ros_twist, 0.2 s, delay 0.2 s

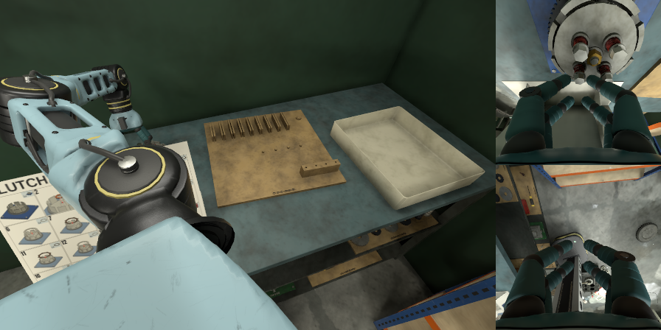R 434 -259 274, 0 0 -100, -30 -96 0, 15, tips 19 -16 131, 19 15 131, -19 16 131, -19 -16 131. L 64 674 122, -9 -38 -92, 97 -23 0, 21, tips 18 19 131, 19 -18 131, -19 -14 131, -19 13 130. Base. Head 58 49. Camera 92 68 640, 34 56 -75, 85 -52 0

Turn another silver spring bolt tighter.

right_twist: {linear: {x: -0.001, y: -0.002, z: 0.000}, angular: {x: 0.00, y: 0.00, z: 0.00}}
right_gripper: {position: 0.015}
right_thumb: {thumb_x: 0.000, thumb_y: 0.000, thumb_z: 0.000}
right_index: {index_x: 0.000, index_y: 0.000, index_z: 0.000}
right_middle: {middle_x: 0.000, middle_y: 0.000, middle_z: 0.000}
right_ring: {ring_x: 0.000, ring_y: 0.000, ring_z: 0.000}
left_twist: {linear: {x: 0.044, y: 0.119, z: -0.012}, angular: {x: -0.01, y: 0.00, z: 0.91}}
left_gripper: {position: 0.022}
left_thumb: {thumb_x: -0.003, thumb_y: -0.005, thumb_z: -0.004}
left_index: {index_x: 0.000, index_y: 0.000, index_z: 0.000}
left_middle: {middle_x: 0.000, middle_y: -0.006, middle_z: -0.001}
left_ring: {ring_x: 0.000, ring_y: 0.000, ring_z: 0.000}
cmd_vel: {linear: {x: 0.000, y: 0.000}, angular: {z: 0.00}}
head: {pan: 0.00, tilt: 0.00}
